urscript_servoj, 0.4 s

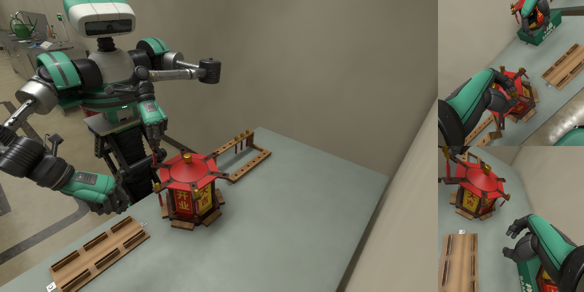R joints 58 56 -38 78 93 -81 -43, 543 -322 237, -1 2 -100, 56 83 1, 28, tips 15 25 124, 24 68 125, 6 68 125, -10 40 66, -21 40 60. L joints 88 19 -81 116 52 -89 80, 398 -92 266, 2 -6 -100, -97 26 -3, 11, tips 14 -35 124, 24 -61 125, 7 -60 125, -10 -43 56, -22 -42 51. Torso joints 352. Base. Camera 1020 -428 689, -57 61 -55, 74 68 -1
servoj([1.0143, 0.9694, -0.6644, 1.3673, 1.6232, -1.4100, -0.7482]) # right
rq_move(180) # right
set_thumb([0.015, 0.025, 0.124]) # right
set_index([0.024, 0.068, 0.125]) # right
set_middle([0.006, 0.068, 0.125]) # right
set_ring([-0.010, 0.040, 0.066]) # right
set_little([-0.021, 0.040, 0.060]) # right
servoj([1.5274, 0.3262, -1.4143, 2.0184, 0.9004, -1.5523, 1.3971]) # left
rq_move(226) # left
set_thumb([0.014, -0.035, 0.124]) # left
set_index([0.024, -0.061, 0.125]) # left
set_middle([0.007, -0.060, 0.125]) # left
set_ring([-0.010, -0.043, 0.056]) # left
set_little([-0.022, -0.042, 0.051]) # left
set_torso([0.352])
set_base([0.000, 0.000, 0.0000])

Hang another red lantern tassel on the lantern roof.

servoj([1.5203, 0.3277, -1.4217, 2.0194, 0.8897, -1.5468, 1.3998]) # left
rq_move(255) # left
set_thumb([0.016, -0.047, 0.120]) # left
set_index([0.023, -0.054, 0.123]) # left
set_middle([0.006, -0.054, 0.123]) # left
set_ring([-0.010, -0.044, 0.055]) # left
set_little([-0.021, -0.042, 0.051]) # left
